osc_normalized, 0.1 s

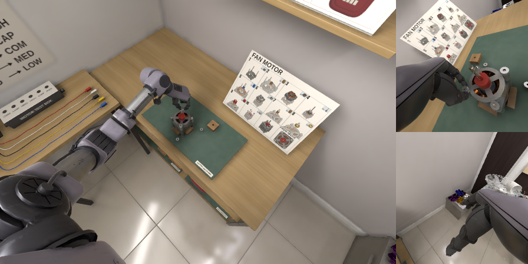R 402 -362 246, 31 13 -94, 38 -92 0, 96, tips 15 -12 123, 26 105 124, 5 106 125, -16 106 122, -40 102 103. L 524 443 101, 0 0 -100, -76 65 0, 2, tips 14 -33 124, 21 -58 125, 5 -44 66, -12 -41 59, -27 -39 53. Base. Head 43 63. Camera 206 43 833, 33 31 -89, 68 -73 0

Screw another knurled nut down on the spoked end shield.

[0.000, 0.000, 0.000, 0.000, 0.000, 0.000, -1.00, 0.000, 0.000, 0.000, 0.000, 0.000, 0.000, 0.000, 0.000, 0.000, 0.000, 0.000, 0.000, 0.000, 0.000, 0.000, 0.000, 0.000, 0.000, 0.000, -0.001, -0.009, 1.00, 0.000, 0.000, 0.000, 0.000, 0.000, 0.000, 0.000, 0.000, 0.000, 0.000, -0.004, -0.007, 0.000, 0.000, 0.000, 0.000, 0.000, 0.000, 0.000, 0.000]
